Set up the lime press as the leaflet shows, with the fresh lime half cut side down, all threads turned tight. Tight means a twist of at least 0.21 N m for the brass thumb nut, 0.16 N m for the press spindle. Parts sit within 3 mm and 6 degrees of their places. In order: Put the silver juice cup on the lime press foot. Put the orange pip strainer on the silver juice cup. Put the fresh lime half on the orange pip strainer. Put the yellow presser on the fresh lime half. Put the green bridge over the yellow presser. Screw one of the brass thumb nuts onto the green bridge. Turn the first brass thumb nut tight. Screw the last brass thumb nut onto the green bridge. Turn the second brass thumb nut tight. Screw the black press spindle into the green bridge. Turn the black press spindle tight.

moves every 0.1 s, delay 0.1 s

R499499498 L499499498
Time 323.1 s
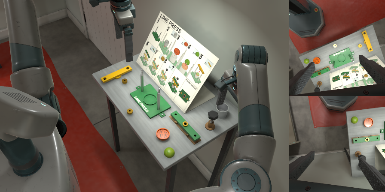C549 R569700394500600500470500595128e550652313 L480677460500600500469500595128e396614473

B502503505
B507509517
B513518534
B519527550
B523535562
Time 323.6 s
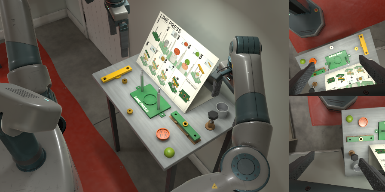C549 R567700408500600500463499593128e552652324 L473677468500600500463499593128e390615476

B525538569
B525539570
B524536566
B521531557
B516523544
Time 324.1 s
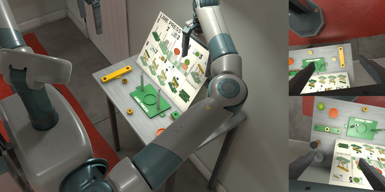C549 R547700465500600499442501582128e553652377 L442678501500600499442501582128e360615487

B509514527
hold
hold
hold
L500499500
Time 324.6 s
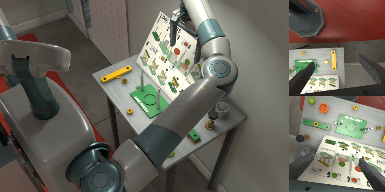C549 R540700477500600500437500578128e551652395 L432677506500600500437500578128e349614488

hold
R498500502
hold
hold
hold
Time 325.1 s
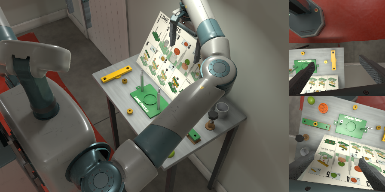C549 R539700478500600499437500578128e551652396 L432678507500600499437500578128e349615489

hold
hold
hold
hold
R505503491500502500497e505497493 L505497504
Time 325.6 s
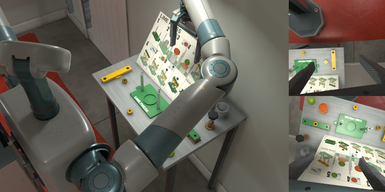C549 R539700478500600500437500578128e551652396 L432677507500600500437500578128e349614489

R510509482501503500493e515498483 L512495510500501500500
R519516470501505500500e526502471 L521493520500502500500
R526523460500507500495e533509462 L529491528501503500500
R532528454500508500500 L536490536501504500500
R536532450500509500494 L539491540501504500500
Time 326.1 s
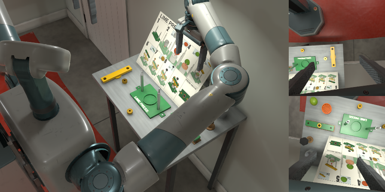C549 R545705469500600500442500581116e557652388 L439675513500600500439500579128e355612490

R539533451500510501500 L539494541501504500500
R541534452500511501492 L535499537501505499500
R545535458500513501500 L526506528501504499500
R550535465499514500490 L517511517501504499500
R554534481499516500500 L508510508
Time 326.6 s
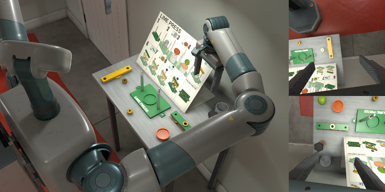C549 R561719452500600501454499589092e571660369 L453675528500600500443500582128e373608495

R556534497500517500493
R552540508500517500500
R545548512500515499494
R533556511500513499500
R522557507500511499500
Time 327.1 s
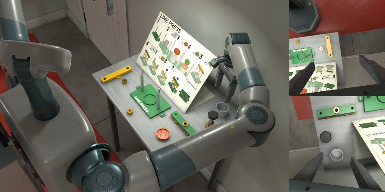C549 R580732451499600500473500596079e573669366 L454677530500600500445500583128e375609497

R511550504501509499500
R505540501501506499500
R501524500
R500512500
hold
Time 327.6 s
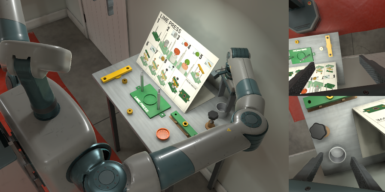C549 R586751453500600500484500599079e572679369 L454677530500600500445500583128e375609497

hold
hold
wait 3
R499498497 L500498497
hold
hold
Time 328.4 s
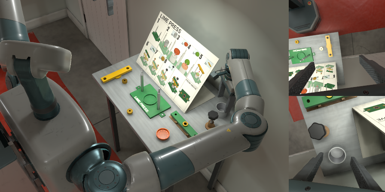C549 R585752453500600500484500599079e572680369 L454677530500600500445500583128e375609497

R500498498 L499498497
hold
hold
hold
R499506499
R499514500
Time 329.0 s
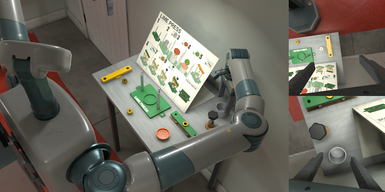C549 R585752453500600500484500599079e572680368 L454677529500600500445500583128e374609496

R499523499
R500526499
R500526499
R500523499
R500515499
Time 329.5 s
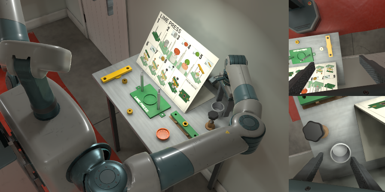C549 R585761453500600500484500599079e572684369 L454677529500600500445500583128e374609496

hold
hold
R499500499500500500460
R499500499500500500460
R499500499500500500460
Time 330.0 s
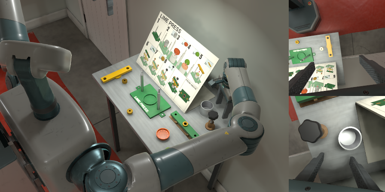C549 R585764453500600500484500599058e572686369 L454677529500600500445500583128e374609496

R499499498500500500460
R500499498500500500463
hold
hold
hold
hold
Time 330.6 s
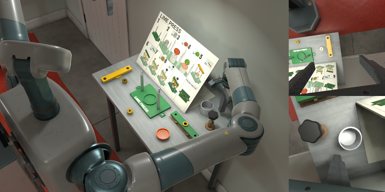C549 R585764453500600500484500599000e571686369 L454677529500600500445500583128e374609496

R499491499500509500510
R497483499500519500521
R495476500500529500500
R493474500500535500513
R490476501500538500500
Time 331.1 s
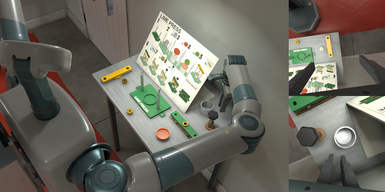C549 R585759453500600500504500600033e572685369 L454677529500600500445500583128e374609496

R486479501500539500516
R482483502500539500500e499489502
R479487502501540500517 Le505500501
R476491503501540500500e498495506
R473494503500539500511e497499506 Le504497502
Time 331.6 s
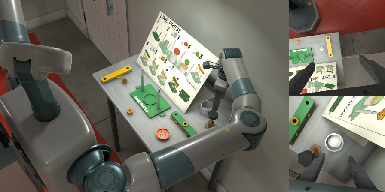C549 R580753454500600500549500587067e572680369 L454677529500600500445500583128e374610496

R472498503500536500500e496504508
R475502503500531500500e497504507
R482501502500521500500
hold
hold
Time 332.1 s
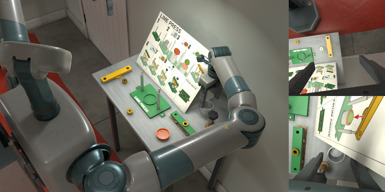C549 R569752456501600500584500554078e571680371 L454677529500600500445500583128e374609496

hold
hold
hold
R500506499
R500514499501500501500
R500522499
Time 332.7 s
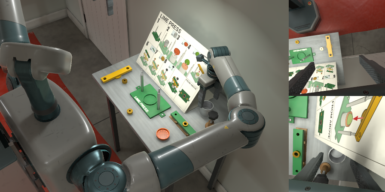C549 R569752456500600500585500553078e571680371 L454677529500600500445500583128e375610496

R500525499
R500525498
R500522499
R499515499
hold
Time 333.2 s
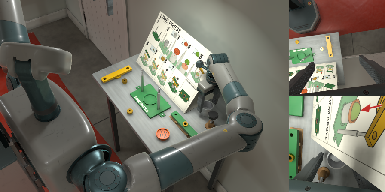C549 R569762456500600500585500553078e571685371 L454677529500600500445500583128e375610496

hold
R500500498500500499460
R500500498500500500460
R500499498500500500460
R500499499500500500490
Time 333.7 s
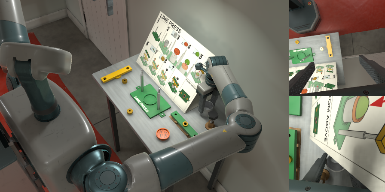C549 R569764456500600500585500553056e571686371 L454677529500600500445500583128e374610496

R500499499500500500490
R500499499500500500490
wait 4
R500490499
R500478499
R500461499
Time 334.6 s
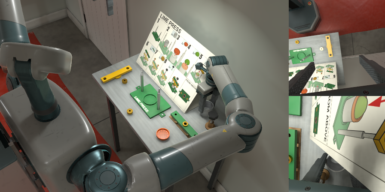C549 R569764456500600500585500553056e571686371 L454677529500600500445500583128e375610496

R500447498
R499436498
R499430498
R499428498
R499427499
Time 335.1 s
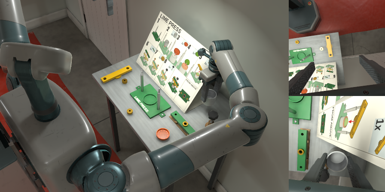C549 R569742456500600500585500553056e571676371 L454677529500600500445500583128e374610496

R494429500
R486434502
R468452506
R451473511
R438492515
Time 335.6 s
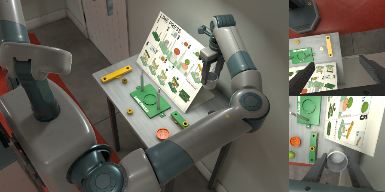C549 R564717458500600500585500552056e569661372 L454677529500600500445500583128e374610496

R433502516 L500499499
R431507516
R430508516
R430509516
R430508516
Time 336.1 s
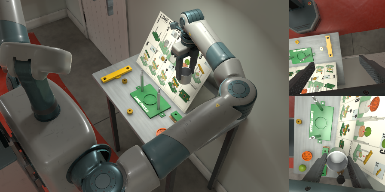C549 R538718465500600500585500553056e563660382 L454677529500600500445500583128e375610496

R430509516
R432511516
R438521515
R448534512e476517529
R465549507e485526520
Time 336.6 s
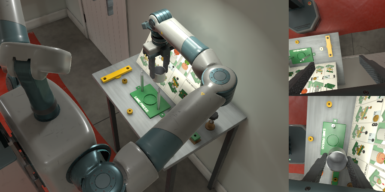C549 R511724472500600500585500552056e553661396 L454677529500600500445500583128e375610496

R481559503
R492564500
R498562499
R499552499
R499540498
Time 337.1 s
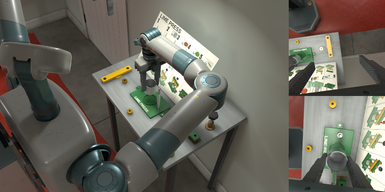C549 R505747473500600500585501552056e549673401 L454677529500600500445500583128e375610496

R499524499
hold
hold
hold
hold
